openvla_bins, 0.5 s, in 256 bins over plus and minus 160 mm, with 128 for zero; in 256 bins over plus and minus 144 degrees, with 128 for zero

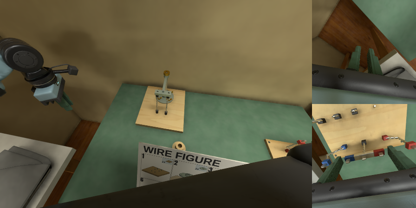R 642 151 415, 0 62 79, -98 -15 11, 104. L -347 5 461, 0 63 78, 34 73 -59, 17. Base. Head -10 52. Camera 528, 0 -62 -79

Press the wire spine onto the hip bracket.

128 129 128 128 128 128 148 128 128 128 128 128 128 39 128 128 128 128 128
